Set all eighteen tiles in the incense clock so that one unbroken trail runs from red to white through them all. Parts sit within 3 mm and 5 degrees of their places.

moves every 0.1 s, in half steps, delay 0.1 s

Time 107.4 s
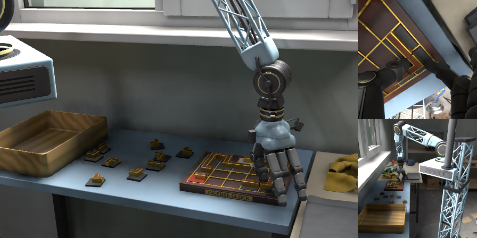C519 R555643535500600500542500409026t500474675i530598675m500524677r470598675e495476552

Rt500496501
hold
hold
R500488500t500498501
R496476502m500499500
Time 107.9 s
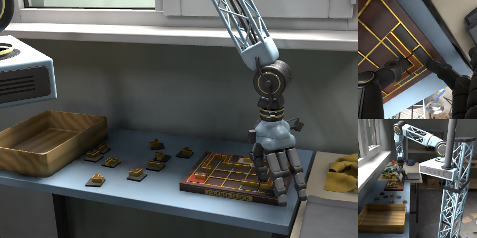C519 R555643535500600500542500409032t500471675i530598675m500527677r470598675e495476552

R475470511t500500501i500510494r500510494
R447474520t500501500i500515491m500499501r500515491
R416480532500502500500t500501500i500520487m500500501r500516490
R393488539i500515489r500514490
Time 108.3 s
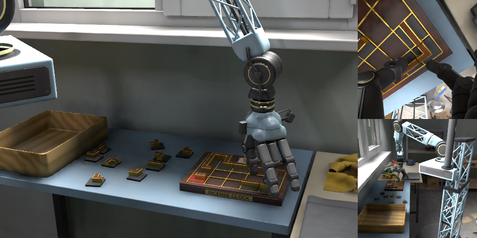C519 R547637538500600501542500409032t500471676i530609669m500526678r470609670e491470553

R386492544502504501500i500511491r500511491e455458522
R386494544i500507494r500510492e457462519
R384498543e462464513
R384498543499502502500i500503497e467468508
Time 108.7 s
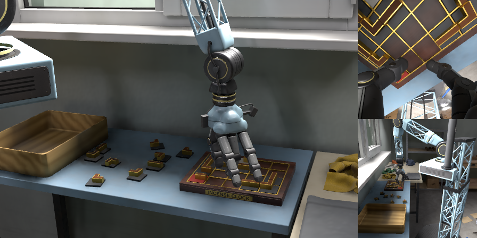C519 R523635548500600501540501408032t500471676i530622659m500527678r470622659e482460557

R386500544501504503500r500501499e475472504
R389502543
R408504534502502501500
R429504526
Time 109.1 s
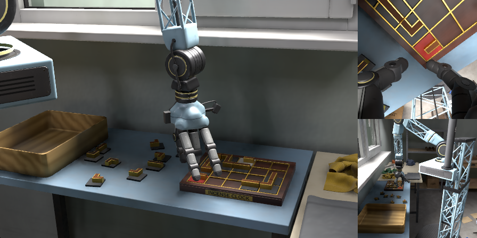C519 R499635557500600501539501408032t500471676i530624657m500527678r470624657e476453557

R443506522501502503500
R440508523501502503500
R428512527e559514444
R424512527502502501500e556524452
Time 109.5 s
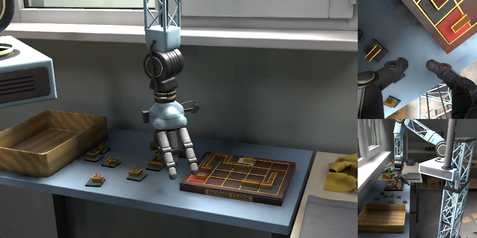C519 R485637563500600501537501407032t500471676i530624657m500527678r470625657e481452551

R419514531e544532473
R421516535502502501500e534536490
R434514526e521534501
R453510516502502501500e512524503
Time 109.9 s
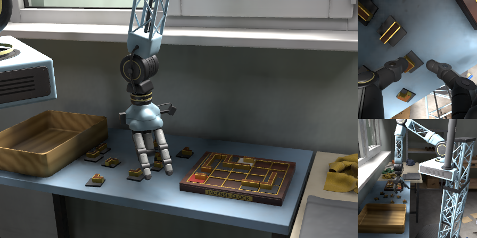C519 R469640569499600502536502407032t500471676i530624657m500527678r470625657e490458545

R473506510
R488502505
hold
hold
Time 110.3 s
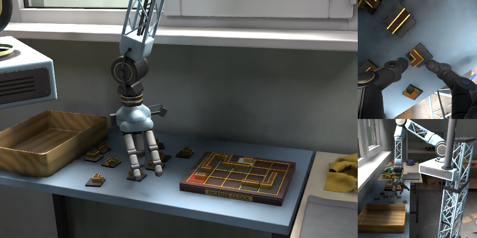C519 R464641571499600502535502406032t500471676i530624657m500527678r470625657e492462546

hold
R501510498
R501520498
R501526498500498500500
